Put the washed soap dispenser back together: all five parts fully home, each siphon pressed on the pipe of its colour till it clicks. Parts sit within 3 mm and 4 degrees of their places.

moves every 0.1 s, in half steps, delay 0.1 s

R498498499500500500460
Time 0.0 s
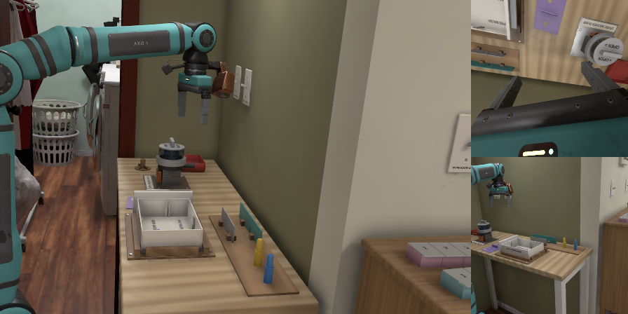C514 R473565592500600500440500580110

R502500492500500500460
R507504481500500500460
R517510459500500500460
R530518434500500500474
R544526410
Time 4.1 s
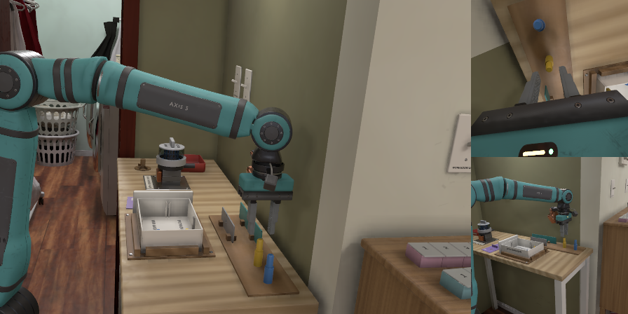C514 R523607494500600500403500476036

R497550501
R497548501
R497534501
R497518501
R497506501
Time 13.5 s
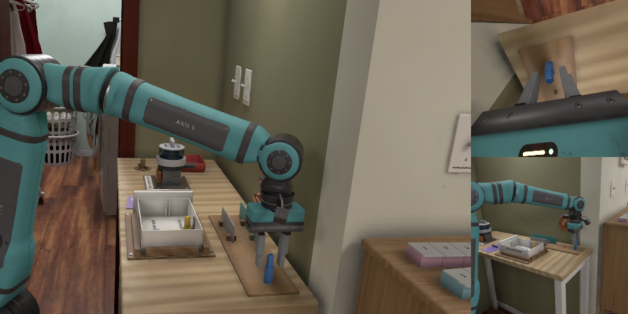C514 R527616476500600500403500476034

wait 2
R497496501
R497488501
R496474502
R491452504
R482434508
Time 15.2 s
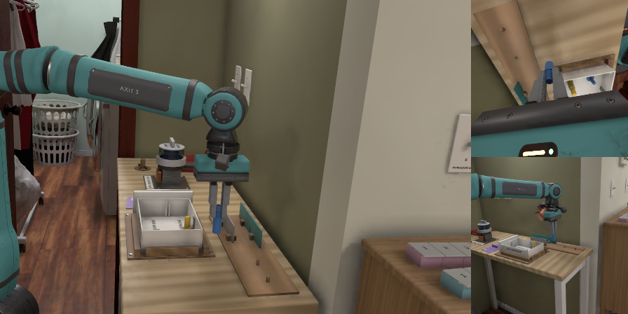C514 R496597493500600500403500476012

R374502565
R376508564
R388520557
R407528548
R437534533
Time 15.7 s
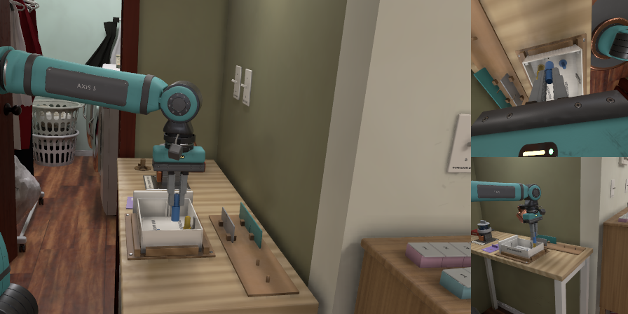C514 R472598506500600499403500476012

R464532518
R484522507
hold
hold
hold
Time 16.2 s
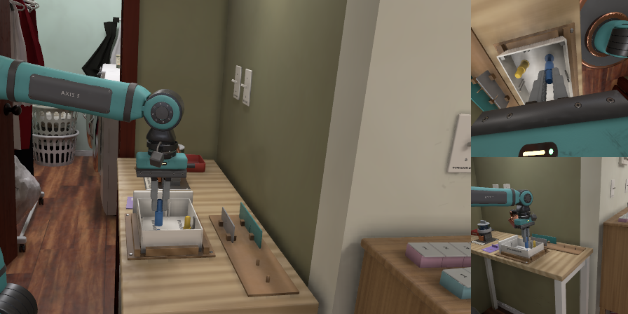C514 R464604510500600500403500476012

hold
R497506501
R497512501
R497520501
R498526499
R498532499
R498536499
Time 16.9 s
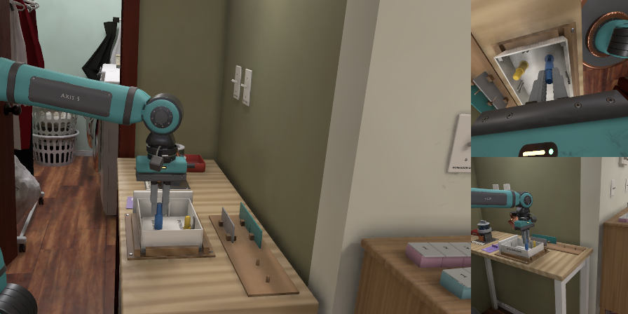C514 R464607510500600500403500476012

R498538499
R498538499
R498536499
R498532499
R498528499
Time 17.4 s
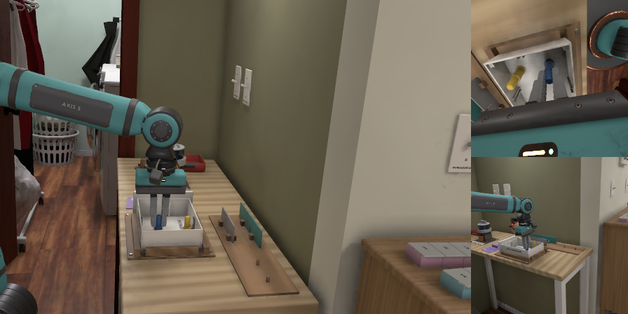C514 R464614510500600500403500476012

R498532499
R498534499
hold
hold
hold
hold
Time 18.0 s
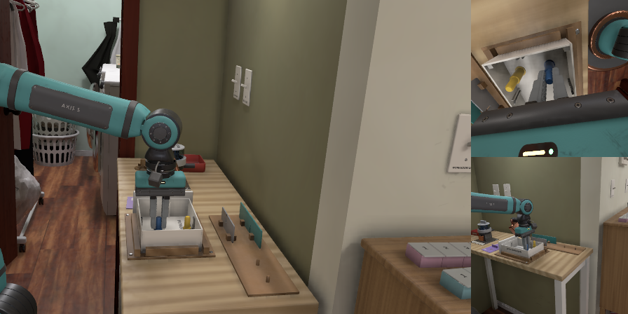C514 R464615510501600500403501476012

R498518499
R498506499500500500513
R498502499
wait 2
R498492499
R498484499
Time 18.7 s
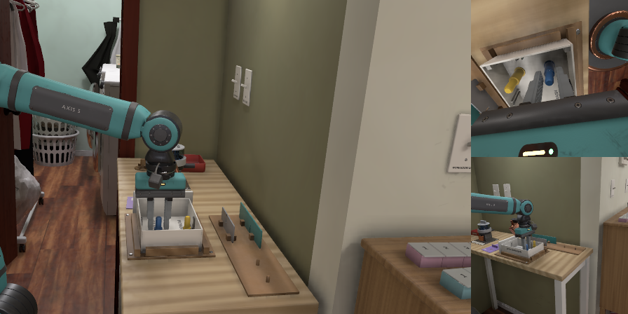C514 R464616510500600500403500476025

R498472499
R500452500
R503438502
R522432513
R546438529502500501511
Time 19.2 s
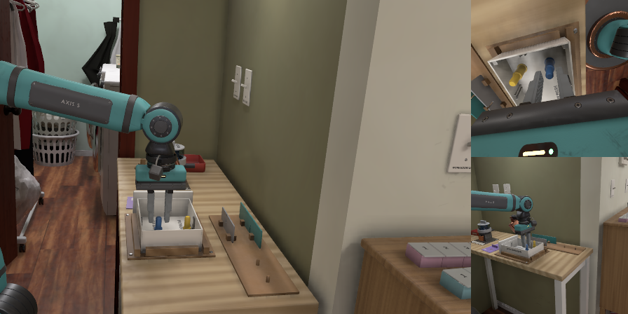C514 R464610510501600500403501476025

R577454547
R598470562
R610486569
R617496573
R616508575
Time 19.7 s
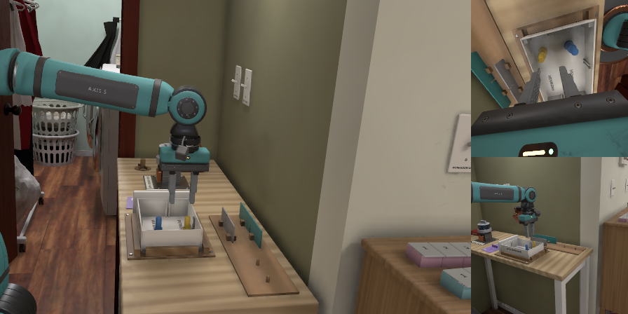C514 R478601519500600500403500476036

R613518573
R600532566
R586542555
R558544536
R532538521
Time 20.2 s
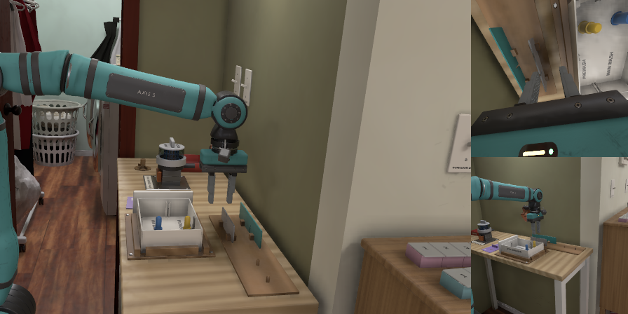C514 R500605533500600500403500476036

R511524509
hold
hold
hold
hold
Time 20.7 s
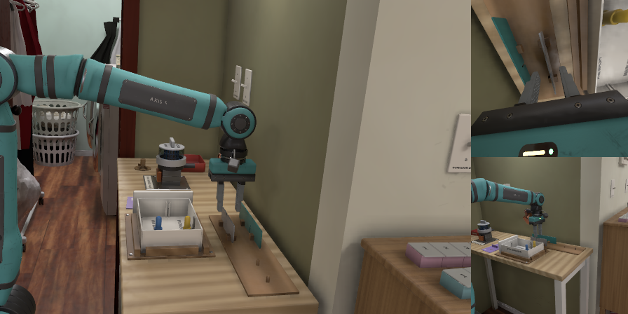C514 R504611536500600500403500476036

R498508499
R498520499498500499500
R498538499
R498548499
R498544499
R498534499500498500464
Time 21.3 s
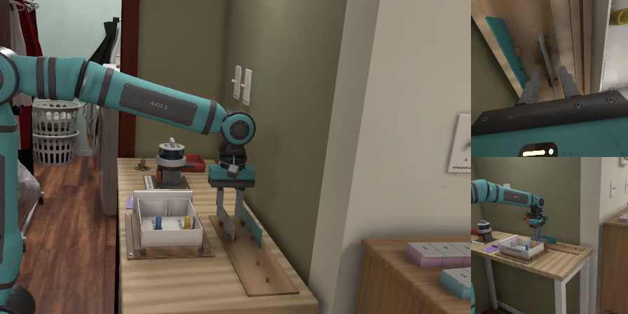C514 R505616536500600500403500476036

hold
R497506501
hold
hold
R497490501
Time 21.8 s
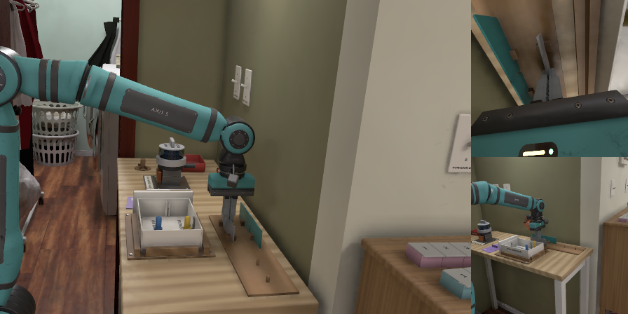C514 R505620535500600500403500475002

R497476501500502500500
R496452500500508500500
R492430498500520500500
R481416493500544500500
R465412489500568500500
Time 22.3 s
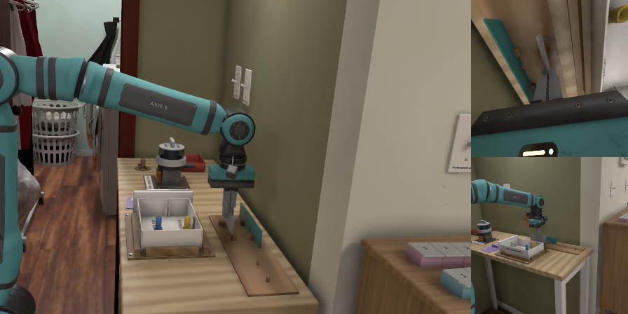C514 R504613535500600500402500481002

R446420485500586500500
R432430481500592500500
R421444477500596500500
R413458474500596500500
R408472471500596500500
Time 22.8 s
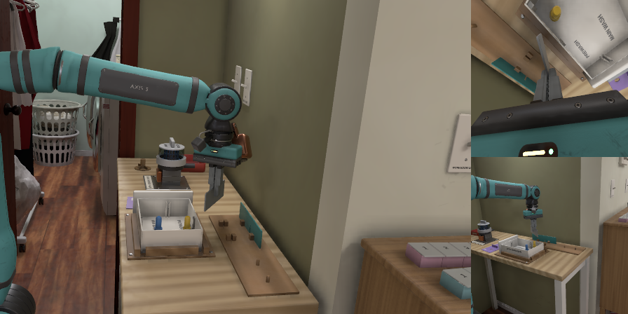C514 R493599532500600500407500538002

R403482471500596500500
R404492469500596500500
R404504469500594500500
R414520473500586500500
R428532476500572500500
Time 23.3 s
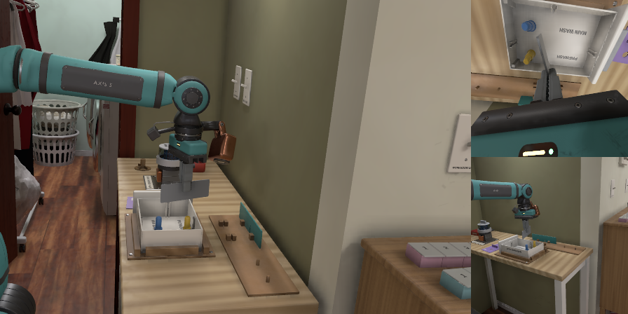C514 R475597526500600500450500587002

R451538485500548500500
R473534491
R488524497500510500500
hold
hold
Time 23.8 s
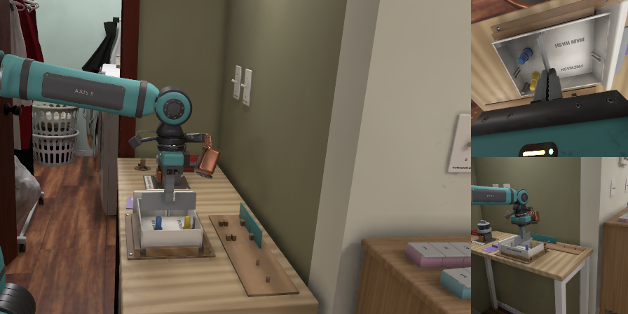C514 R467604524500600500475500597002

hold
hold
R499506497
R499514497
R499522497
R498528499
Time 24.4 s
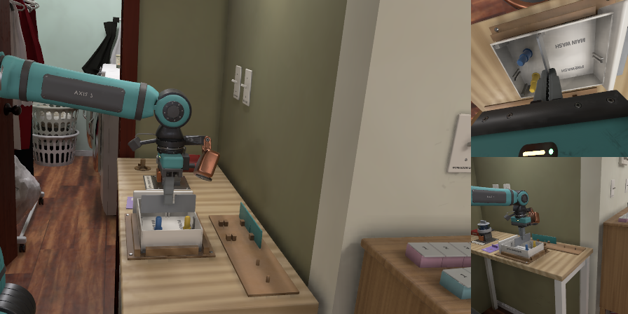C514 R467605524500600500475500597002

R498534499498502499500
R498542499
R498550499
R498554499500500500500
R498548499
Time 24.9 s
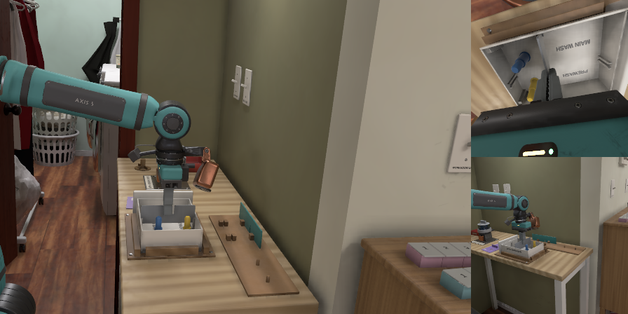C514 R467613524500600500476500597002

R497542498
R498534499
R497528498
hold
R498514499
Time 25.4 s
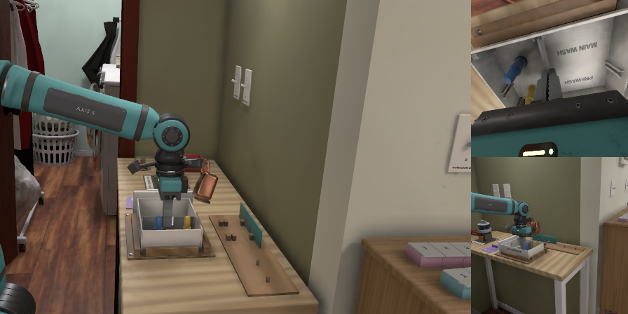C514 R467619524500600500476500597002

hold
hold
R498508499
R499502497500500500534
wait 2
R498496499
R498494499
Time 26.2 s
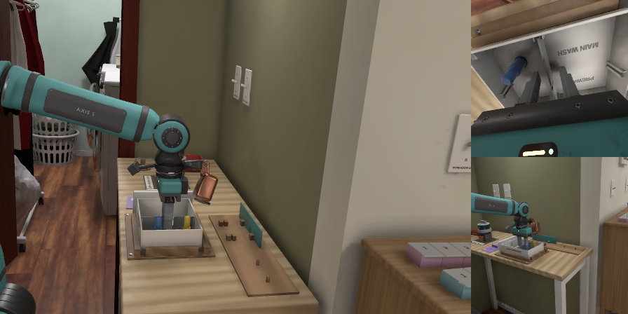C514 R467620524500600500476500597036

R498484499
R498472499
R502448501500502500500
R507430504500508500500
R526422511500528500500
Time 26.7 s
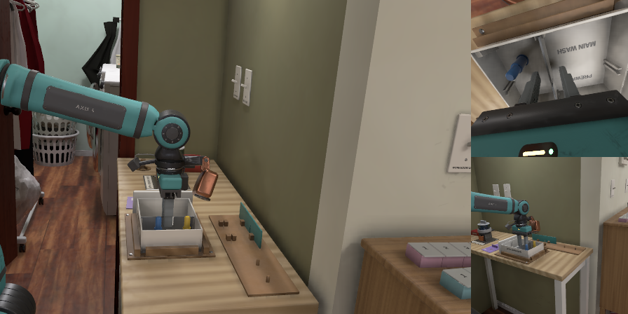C514 R467616524500600500476500597036

R550426518500552500500
R580440526500576500500
R599456533500590500500
R612472538500598500500
R616484540500602500500
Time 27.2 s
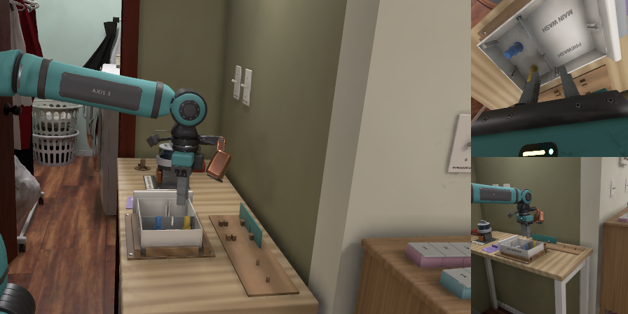C514 R478603527500600500511500599036

R617494541500604500500
R617500541500604500500
R617510541501604498500
R614518539501602498500
R604530536501592498500
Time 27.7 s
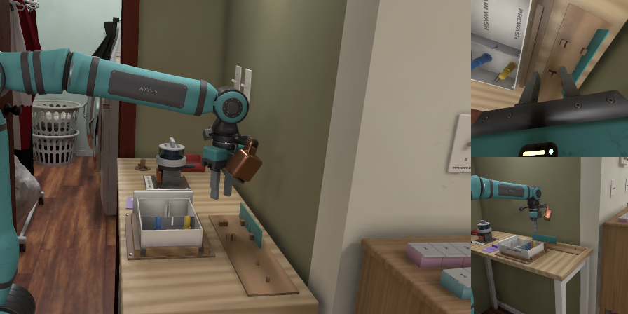C514 R501602535500600499573501569036

R589538529500578500500
R562540520500552500500
R534538513500530500500
R513524505
hold
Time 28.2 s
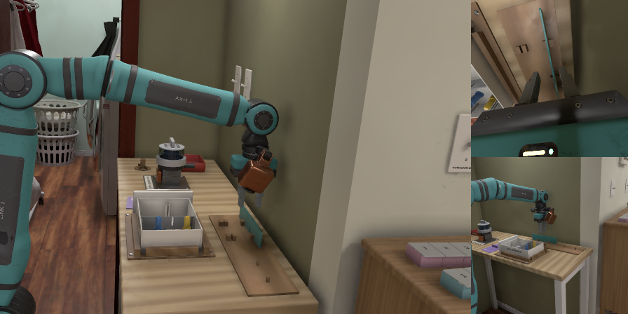C514 R518609541499600500597501526036

hold
hold
hold
R497506501
R496518502499498497500
R496536502
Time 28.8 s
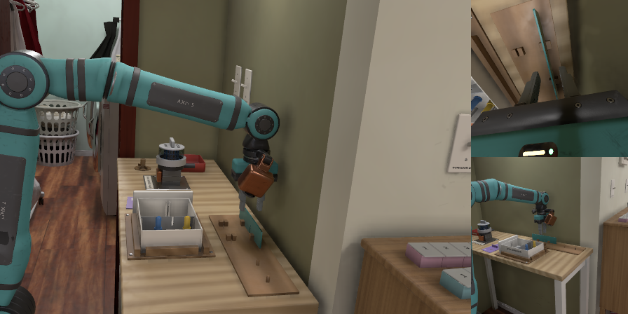C514 R519611541500600500597500524036

R496548502
R496544500
R498532499
R497516498
R498506499
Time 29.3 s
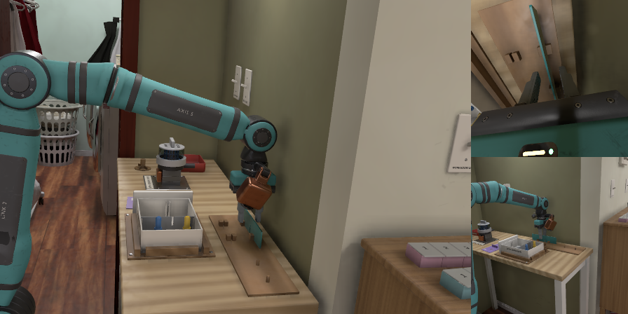C514 R518620541500600500597500525036

R497500501
R497498501500500500464
hold
hold
hold
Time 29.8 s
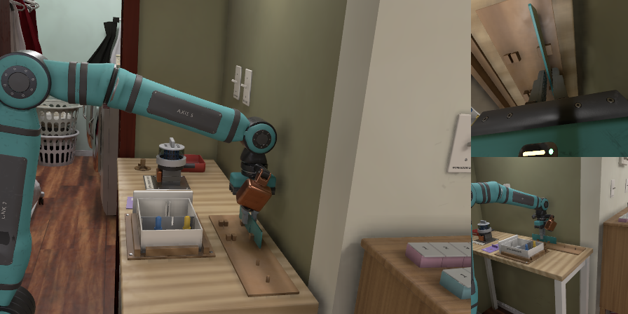C514 R518620541500600500597500525003

R497496501
R497486501
R496472500
R489446498
R477426496
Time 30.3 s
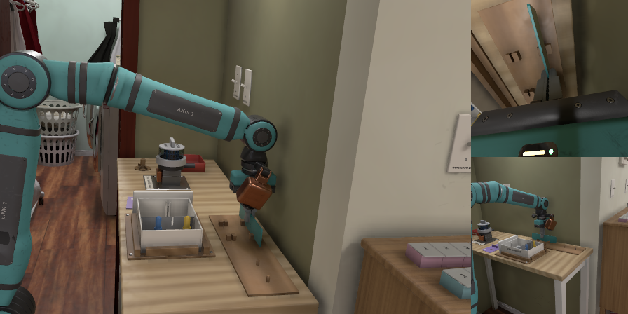C514 R518618541500600500597500525002

R449412489
R422410482
R397416474
R381428470
R370442468
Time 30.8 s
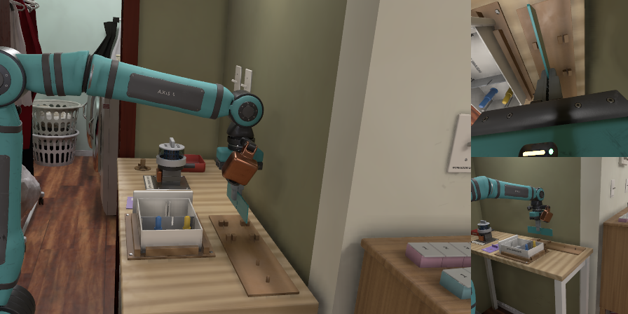C514 R506602538501600500597499525002

R367454466
R364466467
R365478465
R377496469
R397510474
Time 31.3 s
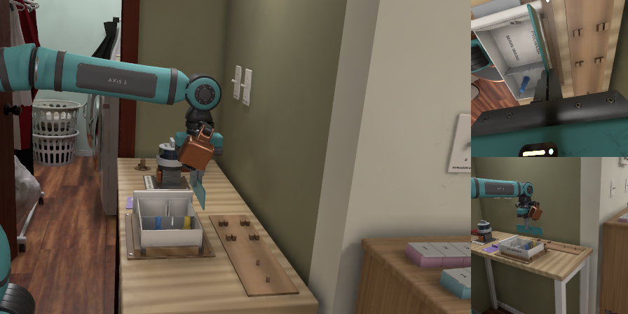C514 R480595532501600500597499525002

R431522483
R460528488
R482522494
hold
hold
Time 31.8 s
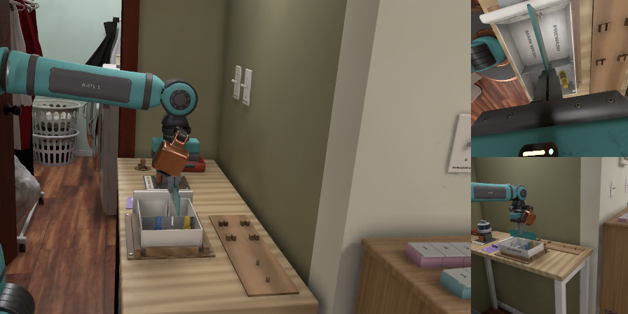C514 R469599529500600500597500525002

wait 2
R498508499500502500500
R500520500
R501534498
R501540498
R499542497
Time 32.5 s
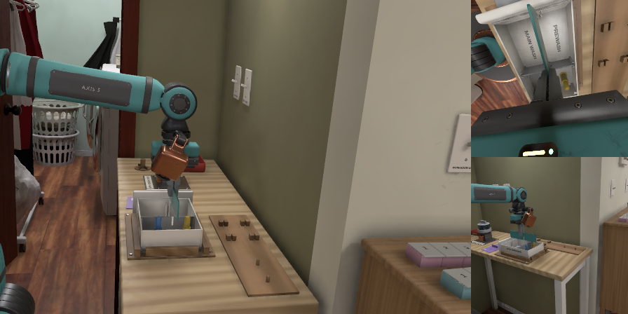C514 R469602529500600499597500524002

R498538499
R498540499
R498542499
R498548499
R498550499
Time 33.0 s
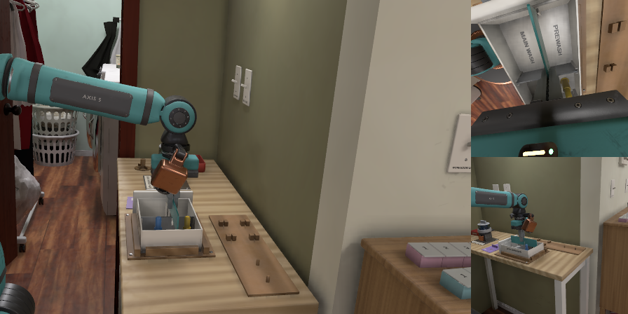C514 R469610529500600499597500524002

R498548499
R498542499
R498536499
R498530499
R498520499
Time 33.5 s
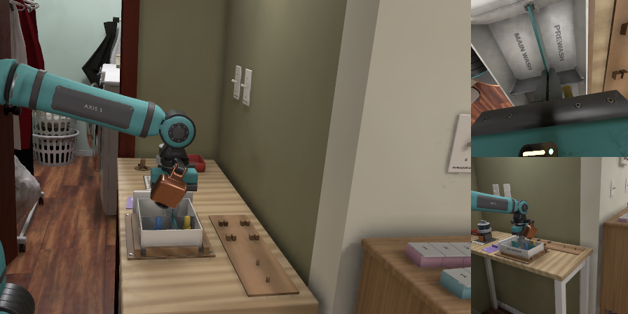C514 R469619529500600499597500524002

hold
R498514499500502500500
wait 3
R498508499
R498504499500500500534
R498502499
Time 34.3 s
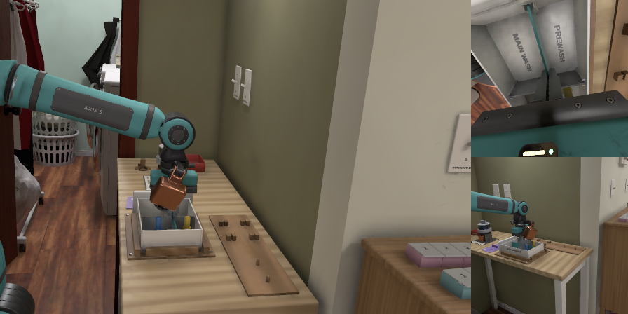C514 R469619529501600499597500524002

hold
hold
R498492499
R498484499
R498472499
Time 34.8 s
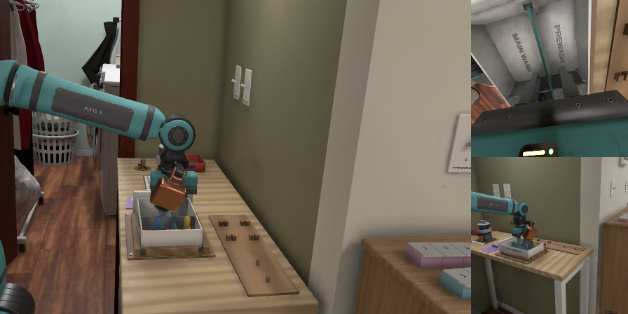C514 R469620529501600499597500524036

R497448501
R495430509
R485422533500502500500
R475426559
R461442591502504501500
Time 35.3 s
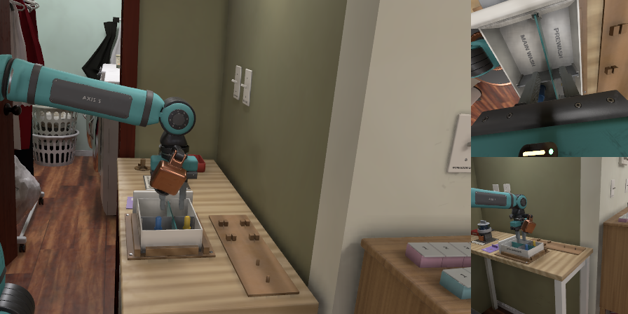C514 R468609531501600499597500523036

R453460612
R447480626502504501500
R445492633502504501500
R444506634502504501500
R444516634502504501500
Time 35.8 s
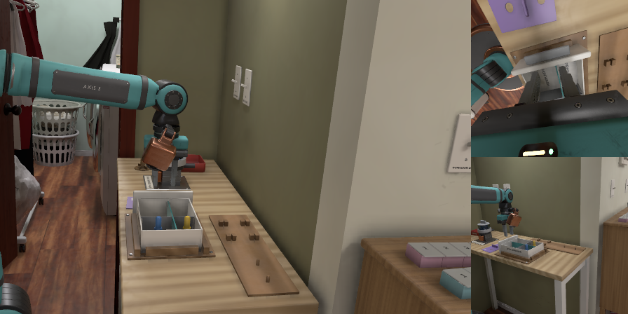C514 R459603554501600499598500521036

R445528633502504501500
R447540626502504501500
R454554610502504501500
R462564589502504501500
R476562558
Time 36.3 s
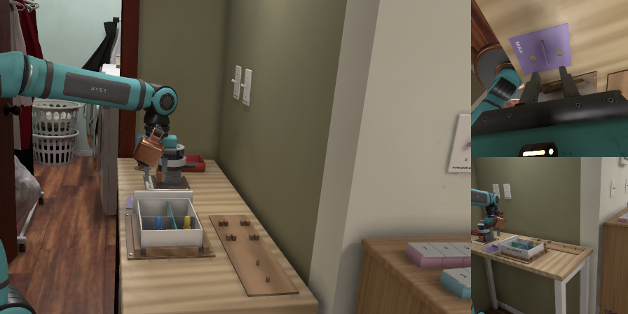C514 R450610578500600499598500518036

R485550530
R493532512
hold
hold
hold
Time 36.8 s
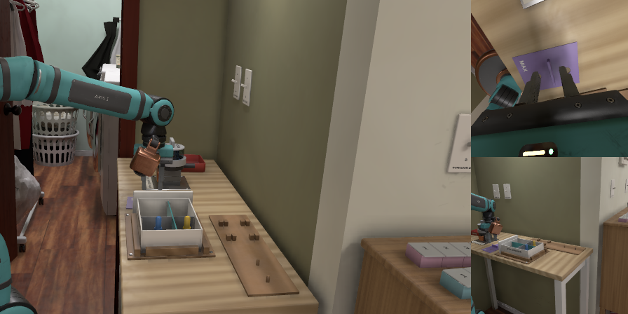C514 R447618584500600500599500517036

hold
R499508497
R499518497
R499532497
R499540497
R499538497
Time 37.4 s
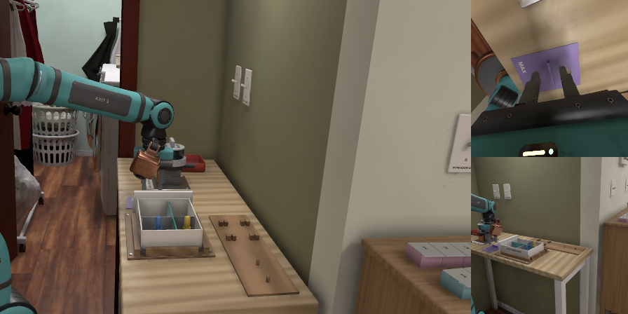C514 R447620584500600500599500517036

R499528497
R498516499
hold
hold
R498498499502500501464
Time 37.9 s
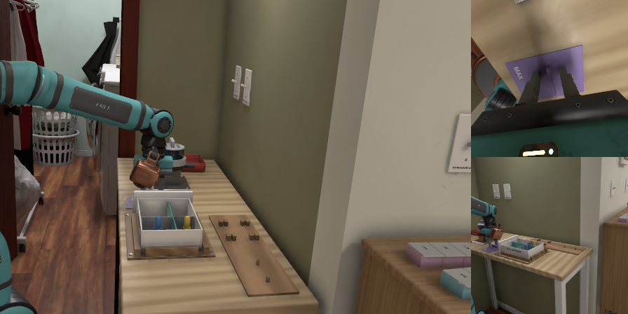C514 R447626584500600500599500517036

hold
hold
hold
R499496497
R499486497
